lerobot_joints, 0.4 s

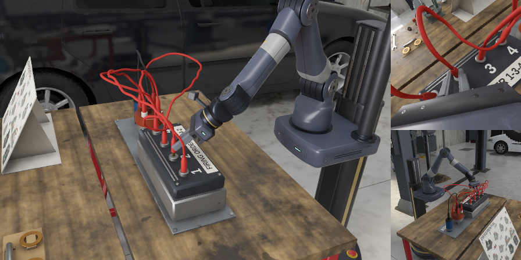R joints -21 41 85 -63 35 94, 649 100 178, 66 -30 -69, -42 -91 -1, 14. Torso joints 508. Base. Camera 1002 1025 779, -36 -80 -49, -92 39 3
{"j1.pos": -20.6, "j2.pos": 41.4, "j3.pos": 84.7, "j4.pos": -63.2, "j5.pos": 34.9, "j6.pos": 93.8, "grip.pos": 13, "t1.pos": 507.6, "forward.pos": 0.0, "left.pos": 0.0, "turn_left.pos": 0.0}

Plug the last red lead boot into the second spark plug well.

{"j1.pos": -20.1, "j2.pos": 44.6, "j3.pos": 84.4, "j4.pos": -64.1, "j5.pos": 33.2, "j6.pos": 95.6, "grip.pos": 0, "t1.pos": 507.3, "forward.pos": 0.0, "left.pos": 0.0, "turn_left.pos": 0.0}
